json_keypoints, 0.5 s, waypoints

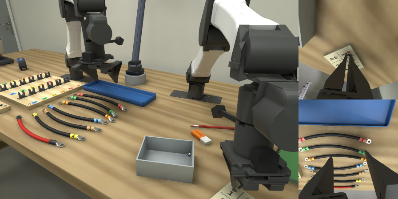R 266 23 106, -4 0 -100, -6 100 1, 75. L 502 466 31, 15 7 -99, -36 93 1, 7. Camera 839 429 344, -83 -36 -42, -39 92 0
{"right": {"points": [270.5, 22.9, 225.9, 269.1, -23.9, 105.6, 263.1, 70.9, 106.3]}, "left": {"points": [484.1, 457.3, 149.5, 497.2, 478.3, 31.3, 506.7, 453.4, 30.9]}}

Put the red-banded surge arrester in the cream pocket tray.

{"right": {"points": [270.3, 23.0, 225.9, 268.9, -23.8, 105.6, 263.0, 71.0, 106.3]}, "left": {"points": [486.3, 457.9, 150.8, 502.6, 478.3, 33.1, 510.9, 456.7, 32.8]}}
